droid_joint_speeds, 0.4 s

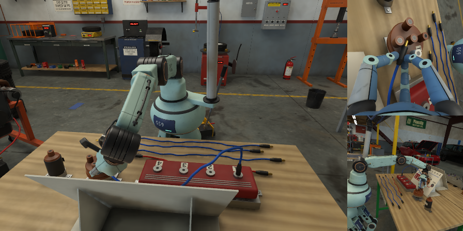R joints -23 66 38 -32 102 -140, 555 119 98, -27 -63 -73, -95 29 11, 7, tips 0 -24 146, 5 2 147, -5 2 147. Torso joints 271. Base. Camera 900 594 555, -76 -48 -44, -53 85 -1

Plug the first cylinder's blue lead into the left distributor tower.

[-0.01, -0.15, 0.17, -0.01, -0.07, 0.05, 0.85, 0.000, 0.000, 0.000, 0.000, 0.000, 0.000, 0.000, 0.000, 0.000, 0.000, 0.000, 0.000, 0.000]
